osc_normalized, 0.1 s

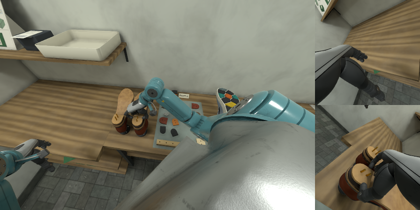R 408 -185 157, -7 -2 -100, 75 65 -7, 30, tips 15 17 109, 17 79 109, 6 45 62. L 482 184 187, 0 0 -100, -100 0 0, 96, tips 15 12 123, 21 -106 124, 4 -106 125. Base. Head -42 49. Camera 109 -52 628, 48 -44 -76, -67 -74 0

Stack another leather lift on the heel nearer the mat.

[0.000, 0.000, -0.016, 0.001, 0.000, -0.007, 0.68, 0.000, 0.000, 0.000, 0.000, 0.000, 0.000, 0.000, 0.000, 0.000, 0.000, 0.000, 0.000, 0.000, 0.000, 0.000, -1.00, 0.000, 0.000, 0.000, 0.000, 0.000, 0.000, 0.000, 0.000, 0.000, 0.000, 0.000, 0.000, 0.000, 0.000]
